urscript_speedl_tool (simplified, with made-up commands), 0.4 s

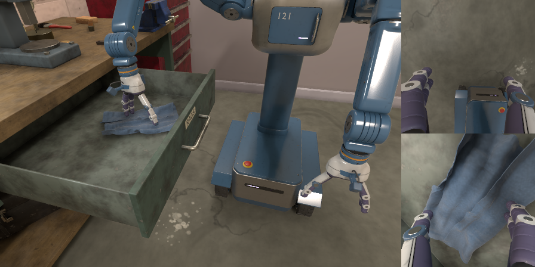R -215 432 699, 10 99 -9, -74 14 66, 126, tips 0 -75 146, 12 76 146, -12 75 146. L 352 546 427, -2 100 -5, -96 -1 30, 126, tips 0 75 145, 12 -74 147, -12 -74 147. Camera 1085, -2 59 81, 100 3 0

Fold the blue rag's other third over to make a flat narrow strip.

right: speedl(in_tool([-0.010, -0.014, -0.002, 0.08, 0.00, 0.00]), a=5)
right: rq_move(18)
right: set_thumb([0.000, 0.000, 0.000])
right: set_index([0.000, -0.002, 0.001])
right: set_middle([0.000, -0.003, 0.003])
left: speedl(in_tool([0.000, 0.000, 0.000, 0.00, 0.00, 0.00]), a=5)
left: rq_move(0)
left: set_thumb([0.000, 0.000, 0.000])
left: set_index([0.000, 0.000, 0.000])
left: set_middle([0.000, 0.000, 0.000])
